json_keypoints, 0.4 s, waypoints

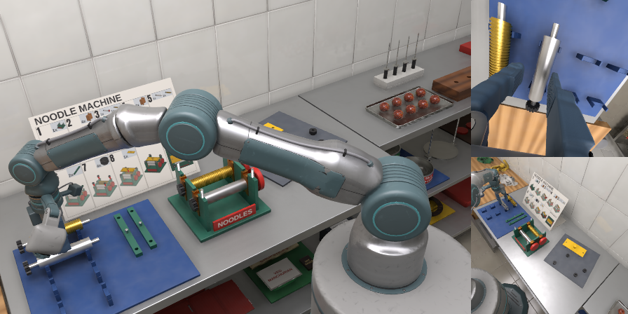R 625 449 83, 0 -1 -100, -98 21 -1, 44. Base. Camera -326 705 928, 62 -54 -57, -68 -73 -5
{"arm": {"points": [624.0, 449.9, 202.8, 655.6, 442.3, 83.0, 593.5, 456.0, 82.6]}, "base": [0.0, 0.0, 0.000]}

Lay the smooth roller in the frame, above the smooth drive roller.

{"arm": {"points": [623.9, 448.4, 162.0, 654.8, 441.3, 42.0, 592.8, 455.5, 42.1]}, "base": [0.0, 0.1, 0.000]}
